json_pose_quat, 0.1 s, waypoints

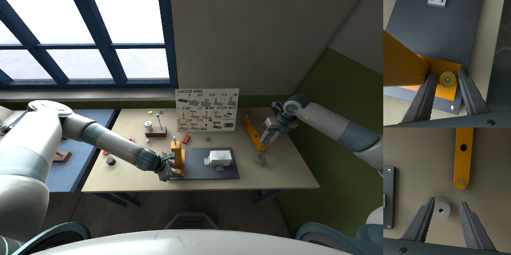R 532 -421 141, 0 0 -100, 2 -100 0, 46. L 400 77 36, 16 -39 -91, -92 -38 0, 41. Base. Head 0 50. Camera 132 -1 736, 64 0 -77, 0 -100 0
{"right": {"position": [0.532, -0.421, 0.141], "rotation": [0.001, 1.000, 0.009, -0.001], "gripper": 0.046}, "left": {"position": [0.400, 0.077, 0.036], "rotation": [0.119, 0.811, -0.543, 0.181], "gripper": 0.041}, "base": [0.000, 0.000, 0.000], "head": [0.001, 0.871]}

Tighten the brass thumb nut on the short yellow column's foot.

{"right": {"position": [0.533, -0.422, 0.140], "rotation": [0.001, 1.000, 0.014, -0.001]}, "left": {"position": [0.399, 0.077, 0.036], "rotation": [0.121, 0.811, -0.544, 0.179]}, "head": [0.000, 0.871]}
